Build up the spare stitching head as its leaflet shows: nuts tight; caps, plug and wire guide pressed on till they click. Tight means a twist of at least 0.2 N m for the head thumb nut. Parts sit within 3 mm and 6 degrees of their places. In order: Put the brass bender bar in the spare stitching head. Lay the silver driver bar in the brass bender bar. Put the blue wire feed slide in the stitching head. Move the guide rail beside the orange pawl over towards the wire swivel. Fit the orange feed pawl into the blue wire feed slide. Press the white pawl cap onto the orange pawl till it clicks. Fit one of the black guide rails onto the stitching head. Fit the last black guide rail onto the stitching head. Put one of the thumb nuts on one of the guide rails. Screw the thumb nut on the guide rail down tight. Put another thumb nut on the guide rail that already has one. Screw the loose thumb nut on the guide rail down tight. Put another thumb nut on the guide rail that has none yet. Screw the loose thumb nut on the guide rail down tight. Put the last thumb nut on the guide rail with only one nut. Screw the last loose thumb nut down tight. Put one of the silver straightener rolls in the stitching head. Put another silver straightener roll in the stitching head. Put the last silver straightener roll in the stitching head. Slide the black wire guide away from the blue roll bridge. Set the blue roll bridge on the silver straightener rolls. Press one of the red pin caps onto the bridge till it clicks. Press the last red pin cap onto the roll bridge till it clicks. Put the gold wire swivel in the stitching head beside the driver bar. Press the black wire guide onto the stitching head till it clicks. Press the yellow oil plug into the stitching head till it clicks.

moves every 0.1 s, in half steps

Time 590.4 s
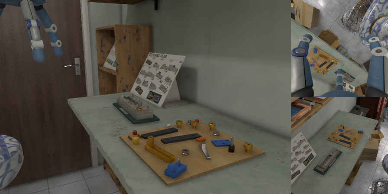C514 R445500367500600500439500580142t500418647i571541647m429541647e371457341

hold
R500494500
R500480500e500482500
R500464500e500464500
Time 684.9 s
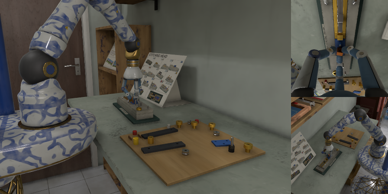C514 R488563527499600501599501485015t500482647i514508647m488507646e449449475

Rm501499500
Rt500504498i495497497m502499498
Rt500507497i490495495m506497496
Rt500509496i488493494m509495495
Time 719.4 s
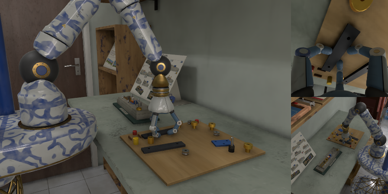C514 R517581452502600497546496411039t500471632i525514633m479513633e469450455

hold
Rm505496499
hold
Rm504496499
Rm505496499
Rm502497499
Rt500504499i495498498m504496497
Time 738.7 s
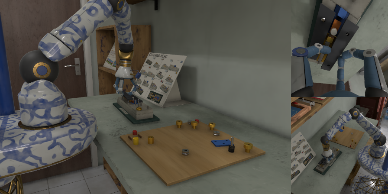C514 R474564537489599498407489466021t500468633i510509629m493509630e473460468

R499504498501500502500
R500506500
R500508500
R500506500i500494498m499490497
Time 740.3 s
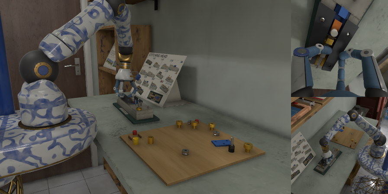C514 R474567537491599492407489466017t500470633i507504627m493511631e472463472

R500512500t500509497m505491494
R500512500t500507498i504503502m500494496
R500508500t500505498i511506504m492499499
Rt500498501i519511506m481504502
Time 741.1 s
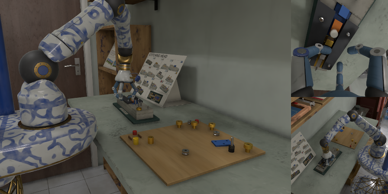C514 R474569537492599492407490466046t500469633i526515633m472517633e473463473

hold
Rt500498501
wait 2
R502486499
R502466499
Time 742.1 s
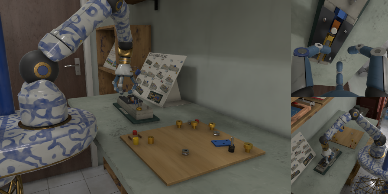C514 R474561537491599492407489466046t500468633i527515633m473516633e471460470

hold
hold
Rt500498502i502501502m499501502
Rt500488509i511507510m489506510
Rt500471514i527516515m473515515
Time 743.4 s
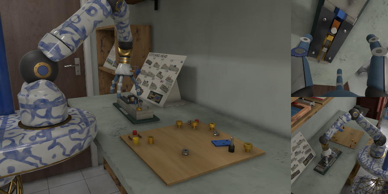C514 R474560537491599492407489466142t500420647i570540647m431540647e471460470

R512476486499504498500t500512500i490494500m510494500
R524478472499508498500t500508500i491495500m509494500
R536486458500512497500t500506500i491495500m510494500
R544496448500514497500i491495500m510494500
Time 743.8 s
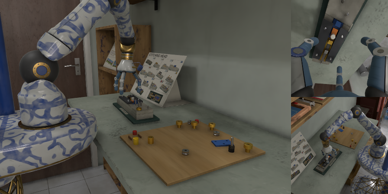C514 R479556532492599493405490471116t500434647i558533647m443532647e470456465

R547504446499518498500t500505500i491495500m510495500
R548506444499520498500t500506500i491495500m510495500
R547508446500522497500t500507500i490495500m510494500
R547508446499522496500t500508500i490495500m510494500
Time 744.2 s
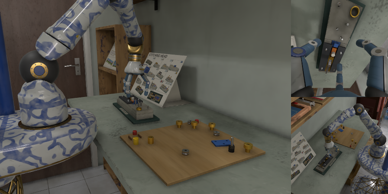C514 R489557521492600494402492485094t500441647i547527647m455526647e471453457

R547508446499524496500t500508500i490494500m510494500
R547508446500524497500t500508500i490494500m510494500
R548508444500524497500t500508500i490494500m511494500
R548508444499526496500t500509500i489494500m511494500
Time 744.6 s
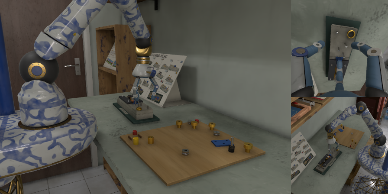C514 R499559509494600495400494502069t500451647i535521647m467519647e472451451

R547508446499526496500t500512500i489493500m510494500
R547506446500526497500t500512500i491494500m505497500
R547506446500526497500t500513500i495497500m504498500
R547508446502526496500t500510499i498499499m501499499
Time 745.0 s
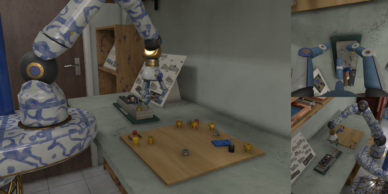C514 R509561497495600497402496522045t500465647i525514647m475514647e473450445

R547508446500526497500t500508498i489494496m511494496
R547508446500524497500t500503500i499499500m501499500
R548508447500522497500t500503499i496498499m503498499
R547508446502522496500t500512496i489494495m511494495
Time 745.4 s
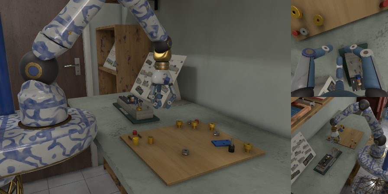C514 R519563486497600498408498539034t500472646i520512646m480512646e475451440

R547508446500522497500t500501500i501501500m499501500
R546508448500520497500i505503502m495503502
R541508455500516497500t500495503
R533508461500512497500
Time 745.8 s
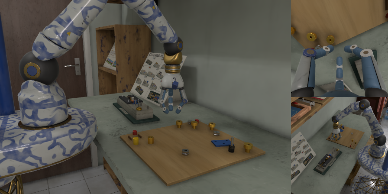C514 R529565475498600499415499552034t500474646i521512646m479512646e477453436

R525506469500508497500
R519506479500506500500
R512506486500504500500
R508506491
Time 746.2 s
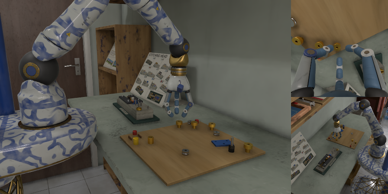C514 R533566470498600500417499556036t500474647i523513647m477513647e479454434

R504506495
R502504499
R500502500
hold
hold
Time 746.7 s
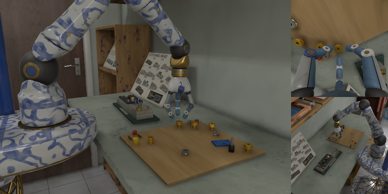C514 R534567469499600500417499556036t500474647i523513647m477513647e480455433

R502504503
R504510505
R505512506
R505512506
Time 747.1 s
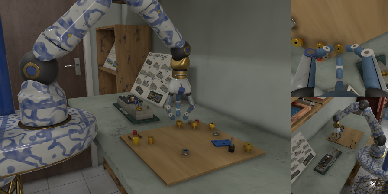C514 R535569470499600500417499556036t500474647i523513647m477513647e481456434

R502516503502502499500
R501522502
R500522500500500500500
R500516500t500503500i497498500m502498500
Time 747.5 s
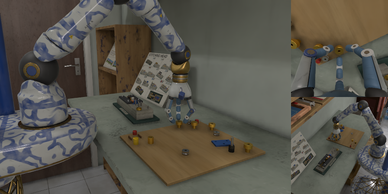C514 R535573471499600500418499557036t500474647i523513647m477513647e483458435

R500510500t500506500i495497500m504497500
R500506500
R500504500t500506500i495497500m505498500
Rt500506500i495497500m505498500
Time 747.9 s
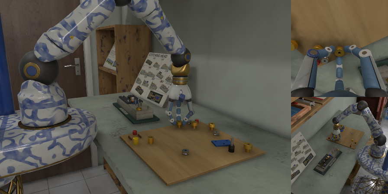C514 R535575471499600500417499557026t500480647i518511647m481511647e484459435

Rt500501500i495497500m505498500
Ri500500499m504497500
Rt500505498i495497497m503498498
Rt500511496i489493494m509495495
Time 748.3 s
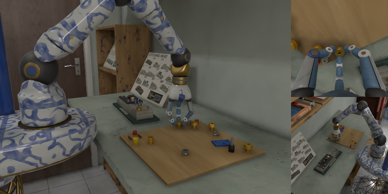C514 R535575471499600500417499556022t500481647i517510647m484509647e484459435

Rt500514494i485491493m512493493
Rt500512495
Rt500511495
Ri487491493
R500498500
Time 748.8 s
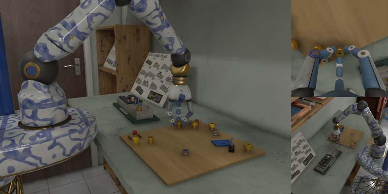C514 R535575471499600500417499556020t500483647i516510647m484509646e484459435

R500490500
R498478501
R493464508500494500500
R484454522500486500500
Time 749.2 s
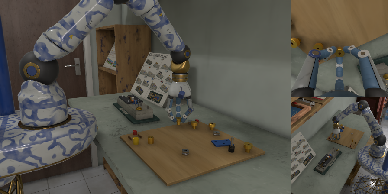C514 R535570471499600500417499555020t500483647i516510647m484509646e482457435

R467456549500474500500
R453464574500460500500t500512495i486490492m514492493
R444476586500450500500t500514494i484489491m516491491
R442482590500446500500t500515493i482488489m518490490
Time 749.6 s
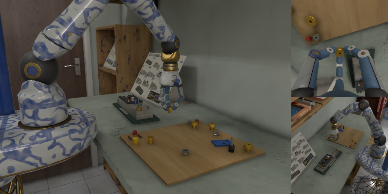C514 R526563485500600500405500531019t500483647i516510647m485509646e477453439

R440484591500442500500
R440484591501440502500m517490490
R440486591501440502500
R440486591500440500500
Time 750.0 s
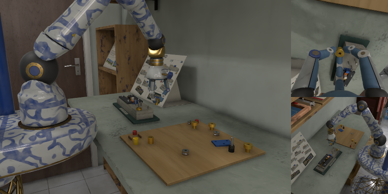C514 R513559505499600500401499488019t500483647i516510647m485509646e476453446

R439486590500442500500
R441484588500446500500
R446488582501454502500
R453490572501464502500
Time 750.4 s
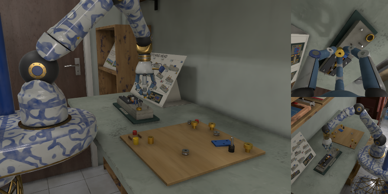C514 R500557523499600500413499450019t500483647i516510647m485509646e476456455

R466494552500476500500
R478498534502486499500
R489504518
R496506508
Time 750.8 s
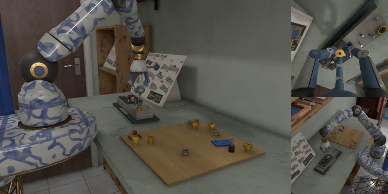C514 R495556532500600500420500440019t500483647i516510647m485509646e476458460

R498504501
R500502500
hold
hold
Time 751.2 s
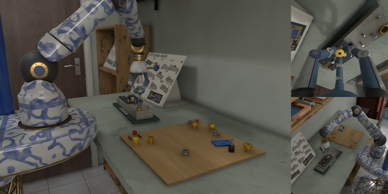C514 R495557532500600500420500440019t500483647i516510647m485509646e476458461

R498502497
R495506496498498501500
R494506495
R495508496
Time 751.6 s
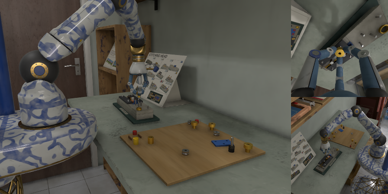C514 R494559531499600499421499439019t500483647i516510647m485509646e476459461

R498508497
R499508498
R500508500
R500508500
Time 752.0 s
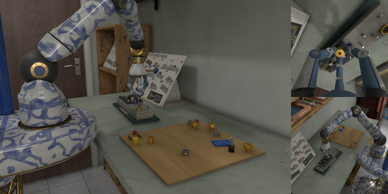C514 R494561531499600499421499439019t500483647i516510647m485509646e476459461

R500506500
hold
Ri483487489
hold
R500500500498508501500
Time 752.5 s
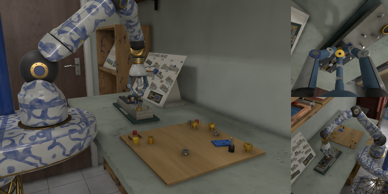C514 R494561531499600499420499440019t500483647i516509647m485509646e476459461

R500500500500546500500t500516492i481487489m518490489
R499500498500586500500
R499500498500606500500i481488489
R500500500500610500500m517489490
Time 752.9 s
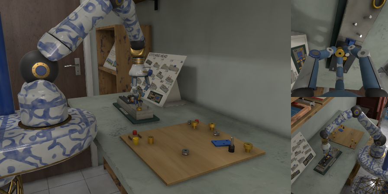C514 R494561531498600499400498497019t500483647i516508647m486510646e473457464

R499500498500612500500
R499500498499612498500
R499500498499610498500
R497500500500610500500
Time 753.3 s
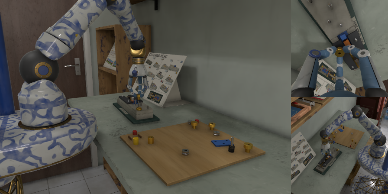C514 R494561531499600499430500571019t500483647i516509647m485509646e467455467

R497500500500610500500
R497500500500610500500
R497500500499610498500
R498500501499610498500
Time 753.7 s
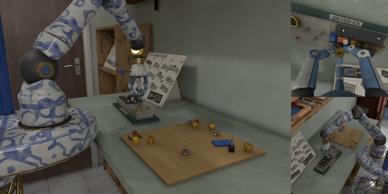C514 R494561531499600499503501600019t500483647i516509647m485509646e462453471

R498500501500612500500
R498500501502610499500
R498500501499610498500
R498500501499610498500i480489489m517488490
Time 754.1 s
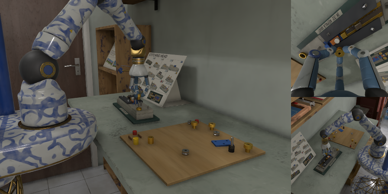C514 R494561531499600499575502566019t500483647i516509647m485509646e457453474

R498500501500610500500
R498500501500610500500
R498500501499612498500
R498500501499610498500
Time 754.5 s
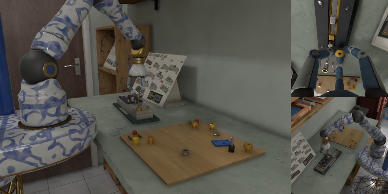C514 R494561531498600499599501490019t500483647i515510647m484509646e452453478

R499500498499610498500
R499500498499610498500
R499500498499610498500
R499500498499610498500
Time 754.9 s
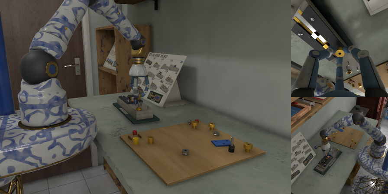C514 R494561531499600499561500421019t500483647i516509647m485509646e447453481

R499502498500612500500
R499502498498604501500
R499500498498564501500
R499500498499524498500
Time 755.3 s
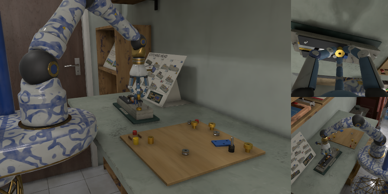C514 R494561531498600499506500400019t500483647i516509647m485509646e443454485

hold
hold
R499500498498496501500t500512494i485491492m513491492
R499500498498492501500t500504498i495497498m505497498
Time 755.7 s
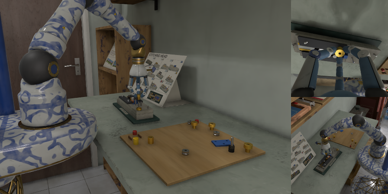C514 R494561531499600499506499400019t500483647i516509647m485509646e443454485

R499500498500488500500t500499500i501500500m499500500
R500500500500478500500t500499500i501501500m499501500
R502500499501444502500t500499500i501501500m498501500
R502500499501408502500t500498500i502501500m498502500
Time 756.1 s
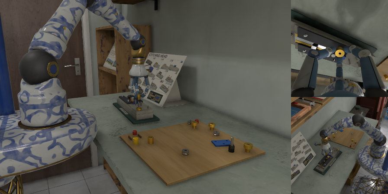C514 R494561531499600499536500407024t500480647i518511647m482510647e444454484

R502498499501392502500t500494500i505502500m495503500
R500498500500390500500t500494499i504502499
R500498500500388500500t500496500m497502500
R500498500501388502500t500499500
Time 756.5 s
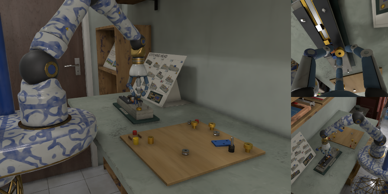C514 R494561531499600499593500463034t500474647i522513646m479512647e449453480

R500500500501390502500
R502500499501390502500
R500498500501390502500
R500498500501390502500
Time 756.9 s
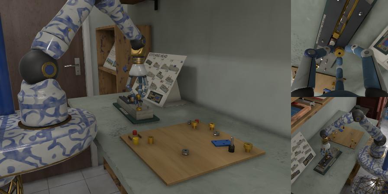C514 R494561531499600499591502542034t500475647i522513646m479513647e454452476

R500500500501390502500
R500500500501388502500
R500500500500388500500
R500500500500390500500
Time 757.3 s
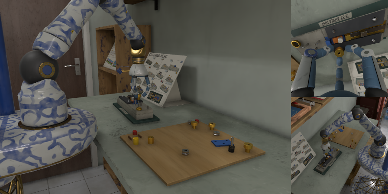C514 R494561531499600499531501595034t500475647i522513646m479513647e459453473

R500500500500390500500
R502498499501390502500
R502500499500390503500
R500500500498390501500
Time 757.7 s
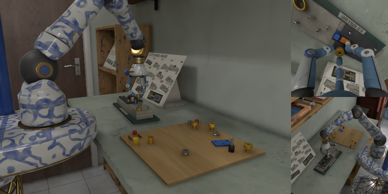C514 R494561531498600499452500588034t500475647i522513646m479513647e464454469

R500500500500388500500
R499498498501388502500
R499500498501390502500
R500500500500390500500
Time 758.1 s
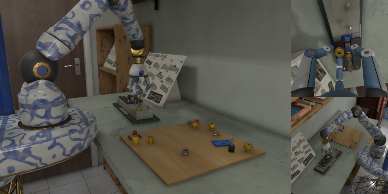C514 R494561531498600499403499524034t500475647i522513646m479513647e470456466

R500500500500390500500
R500500500500390500500
R500500500500388500500
R500500500500388503500t500504500i498499500m503498500
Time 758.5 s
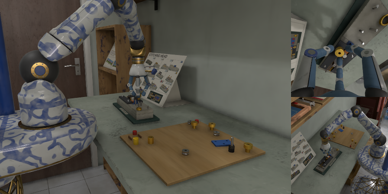C514 R493561531499600499416499445034t500475647i522513646m479513647e475458462

R500500500500390503500t500506500i496498500m504497500e533524481
R500500500500398500500t500506500m504497500
R500500500500434500500t500506500i496498501m505497500
R500500500500482500500t500506500i496497500m505497500
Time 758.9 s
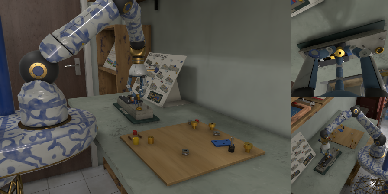C514 R494561531499600499461498408023t500481647i518511647m483510647e480463459

R502500499500544500500t500501500i496497500m505497500
R499500498500590500500m501500499
R499500498502610499500t500508496i493496496m509495495
R500500500502612499500t500515493i485493492m515491491
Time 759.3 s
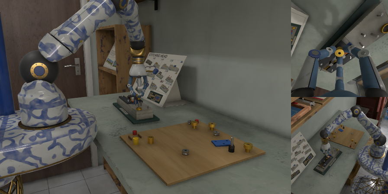C514 R494561531499600499414499449021t500482647i517509647m484510647e477460461

R500500500499612498500t500519491i480491489m520487488
R500498500499612498500
R499498498500614500500m518487489
R499498498500612500500
